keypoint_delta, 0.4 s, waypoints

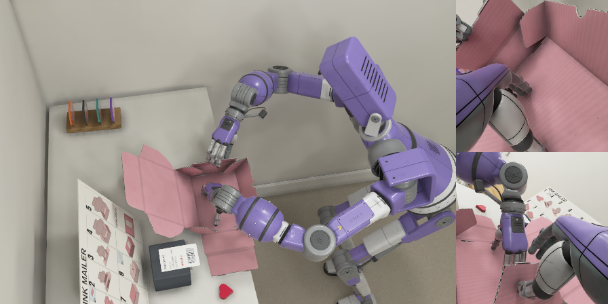R -8 1424 1179, -18 93 -32, -46 -37 -81, 47, tips 16 18 124, 21 80 125, 4 80 125, -12 80 122. L -36 1545 1070, -22 98 -1, 17 2 -99, 96, tips 15 12 122, 21 -103 125, 4 -106 125, -12 -107 122. Base. Camera 1559, 1 76 65, 100 -1 0

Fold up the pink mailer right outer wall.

R504506588476497481457476495t501498501i500500500m500500500r500500500 L500512499500499506503501489t502495501i502512503m500500500r500500500 B500500500
